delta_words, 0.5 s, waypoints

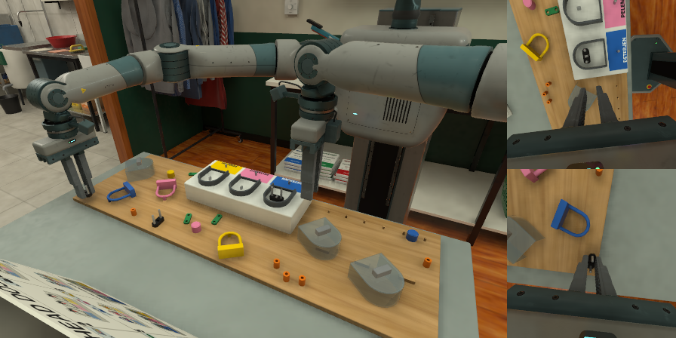R -463 439 660, 0 100 0, -49 0 -87, 15. L 110 358 524, -1 100 0, 49 0 87, 22. Camera 1327, -1 50 86, 100 3 0

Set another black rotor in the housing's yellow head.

R right 189 up 73 near 3 tipaway 0 close 8 L right 179 down 43 near 97 tipaway 0 open 3
